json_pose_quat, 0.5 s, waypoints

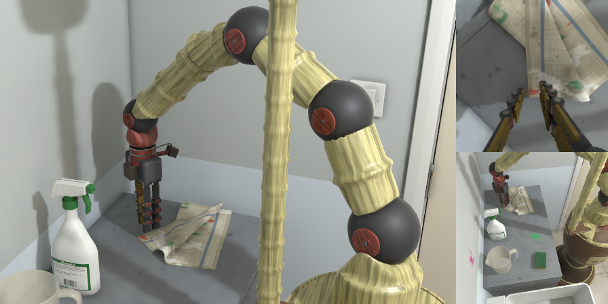R 288 593 49, 0 -2 -100, -56 -83 1, 31. Camera -1090 -57 960, 86 28 -43, 32 -95 2
{"arm": {"position": [0.288, 0.593, 0.049], "rotation": [0.009, 0.956, -0.295, 0.004], "gripper": 0.031}}

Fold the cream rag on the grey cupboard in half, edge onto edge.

{"arm": {"position": [0.287, 0.595, 0.021], "rotation": [0.004, 0.954, -0.300, 0.001]}}
